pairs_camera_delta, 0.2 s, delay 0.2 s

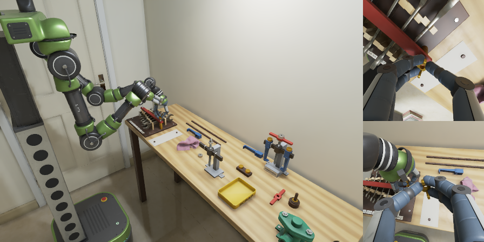R -138 -116 1346, 52 26 81, 75 32 -58, 3, tips 0 -10 144, 12 8 145, -12 13 145. L -139 -31 1508, -4 88 48, 97 15 -20, 3, tips 0 11 144, 12 -6 145, -12 -11 146. Base. Camera 1679, -2 -87 -50

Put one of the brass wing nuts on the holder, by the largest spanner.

R: position x=+0 y=+0 z=+0 grip=-3 thumb thumb_x=+0 thumb_y=+26 thumb_z=-15 index index_x=+0 index_y=-21 index_z=-12 middle middle_x=+0 middle_y=-28 middle_z=-16 | L: position x=-1 y=+11 z=+6 rotation rx=+0.1 ry=+0.0 rz=+0.0 grip=-3 thumb thumb_x=+0 thumb_y=-27 thumb_z=-15 index index_x=+0 index_y=+21 index_z=-12 middle middle_x=+0 middle_y=+29 middle_z=-17 | base forward=+0 left=+0 turn_left=+0.0
